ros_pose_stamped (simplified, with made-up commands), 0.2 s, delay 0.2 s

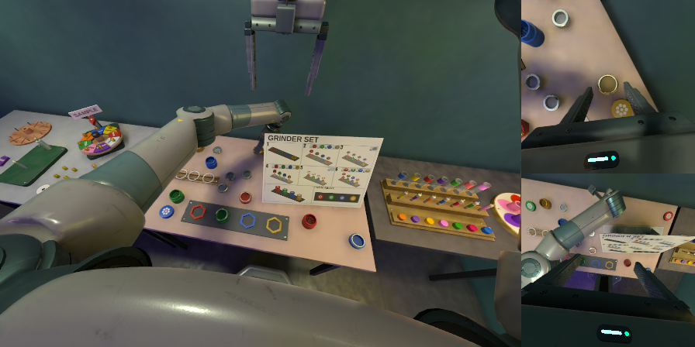R 564 38 1279, 0 0 -100, 0 -100 0, 128. L 750 121 850, 11 32 -94, 94 -34 0, 74. Base. Head 10 55. Camera 128 11 1517, 56 10 -82, 17 -98 0
right_pose: {position: {x: 0.5643, y: 0.0376, z: 1.2794}, orientation: {x: 1.000, y: 0.000, z: -0.001, w: 0.000}}
right_gripper: {position: 0.1280}
left_pose: {position: {x: 0.7505, y: 0.1208, z: 0.8504}, orientation: {x: -0.805, y: -0.568, z: -0.138, w: 0.100}}
left_gripper: {position: 0.0742}
base: {forward: 0.0000, left: 0.0000, turn_left: 0.000}
head: {pan: 0.175, tilt: 0.959}

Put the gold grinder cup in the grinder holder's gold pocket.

right_pose: {position: {x: 0.5644, y: 0.0394, z: 1.2793}, orientation: {x: 1.000, y: 0.000, z: -0.001, w: 0.000}}
left_pose: {position: {x: 0.7559, y: 0.1371, z: 0.8257}, orientation: {x: -0.818, y: -0.576, z: -0.006, w: 0.005}}
base: {forward: 0.0000, left: -0.0001, turn_left: 0.000}
